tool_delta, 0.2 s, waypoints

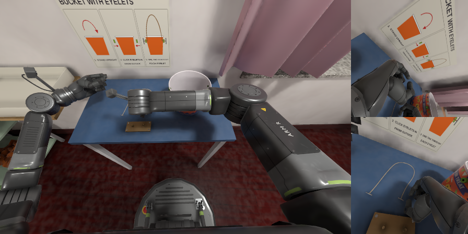R -141 470 329, -24 97 -2, 21 7 98, 3, tips 17 34 107, 18 60 108, 7 43 74, -10 40 66, -21 39 59. L -280 335 404, 97 -7 22, 18 -32 -93, 0, tips 17 -36 106, 18 -59 108, 6 -43 74, -10 -40 66, -22 -39 59. Base. Head -2 47. Camera 490, 1 84 54, 100 -1 0

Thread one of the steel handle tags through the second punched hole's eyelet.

R505497518t500500500i500500500m500500500r500500499l499500499 L500500500500499499499t500500500i500500500m500500500r500500500l500500500 B500500500 E500499
